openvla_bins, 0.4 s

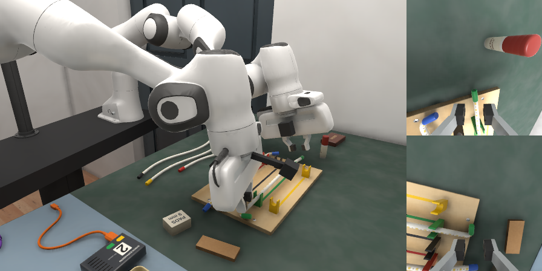R 80 125 573, 20 94 28, -41 34 -85, 25. L 264 30 817, 28 95 15, 72 -10 -69, 25. Camera 397, -1 -92 -38

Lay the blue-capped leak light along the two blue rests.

111 118 132 121 49 114 79 114 117 130 156 181 150 79
